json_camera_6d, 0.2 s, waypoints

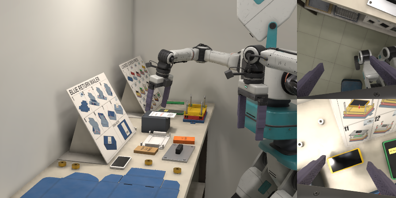R 37 39 2049, -18 92 35, 64 -16 75, 114. L 344 107 1413, -1 97 22, -22 -22 95, 128. Base. Camera 561, 1 -97 -22
{"right": {"position": [0.037, 0.039, 2.049], "rotation": [-0.748, -0.353, 0.562, 0.641, -0.159, 0.751], "gripper": 0.114}, "left": {"position": [0.344, 0.107, 1.413], "rotation": [-0.976, 0.034, -0.214, -0.216, -0.221, 0.951], "gripper": 0.128}, "base": [0.000, 0.000, 0.000]}

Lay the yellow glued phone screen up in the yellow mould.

{"right": {"position": [0.037, 0.041, 2.050], "rotation": [-0.530, -0.342, 0.776, 0.842, -0.105, 0.529], "gripper": 0.084}, "left": {"position": [0.344, 0.107, 1.413], "rotation": [-0.976, 0.034, -0.214, -0.216, -0.221, 0.951], "gripper": 0.128}, "base": [0.000, 0.000, 0.000]}
